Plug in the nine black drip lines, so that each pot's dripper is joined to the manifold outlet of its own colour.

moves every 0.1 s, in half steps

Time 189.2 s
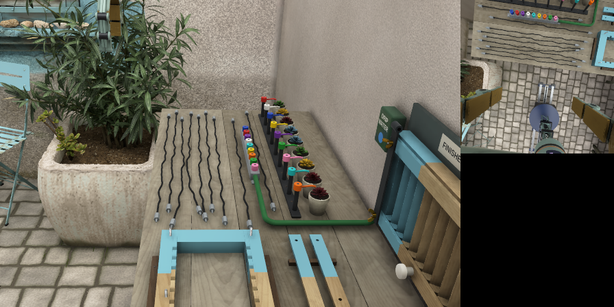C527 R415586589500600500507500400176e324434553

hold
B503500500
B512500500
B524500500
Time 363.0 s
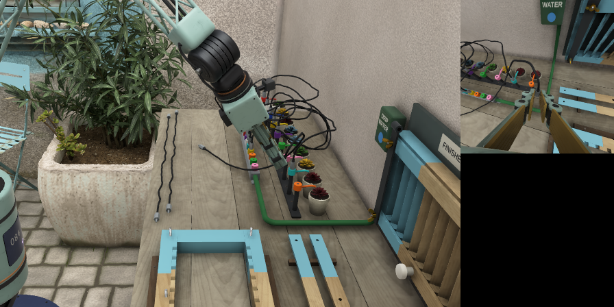C527 R535637516551582525522516404014e400494514

R522538528501476478500
R523536523498478479500
R522534525495478479500
R528538530491478479500
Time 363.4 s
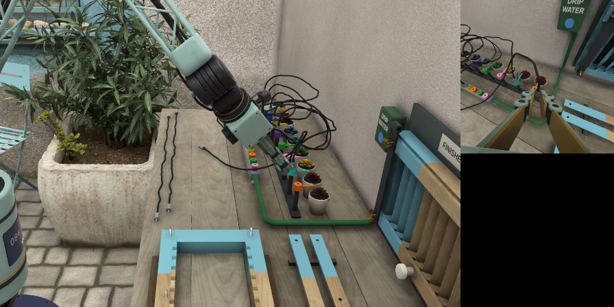C527 R540644521558575532539509408014e407498512

R538544536489480478500
R542546537491484481500
R540536530495490489500
R525522520
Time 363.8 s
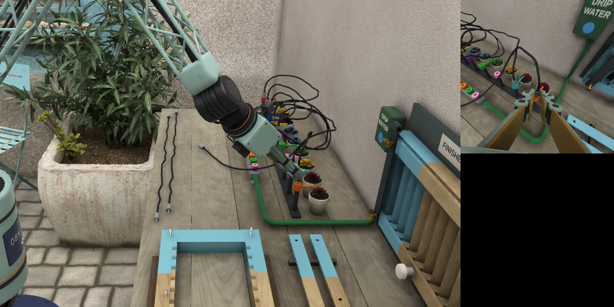C527 R548652528562571534548500412014e416505513

R510510510
hold
hold
hold
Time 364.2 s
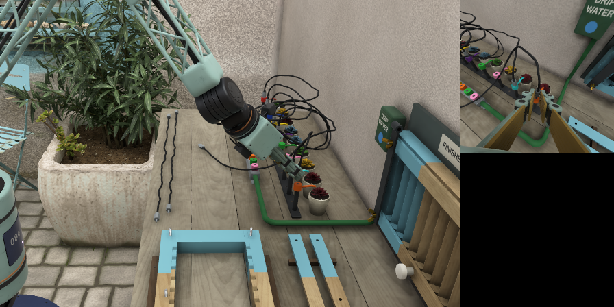C527 R549653529562570534548500412014e418506513

hold
R502504501
R503510502
R503512502
R502512501
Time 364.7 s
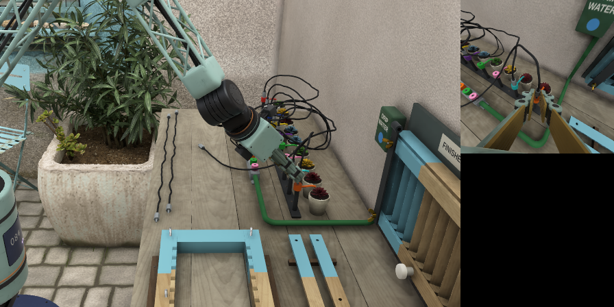C527 R549655529562570534548500412014e419507513

R498512499
R500516500
R500518500
R500522500
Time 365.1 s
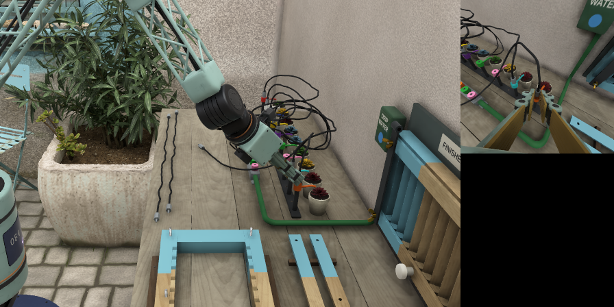C527 R549657529563570534548500412014e421508513

R500528500
R500530500
hold
R500520500498500503500
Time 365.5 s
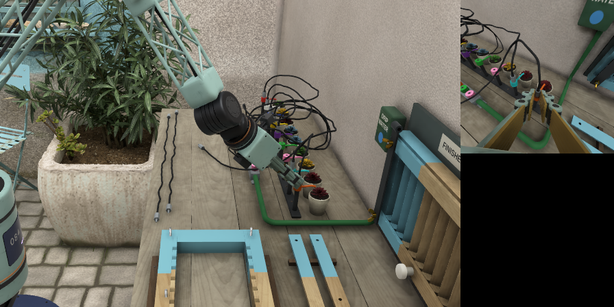C527 R549659529564569535548500412014e422510512

R500518500
hold
R500516500
R500508500
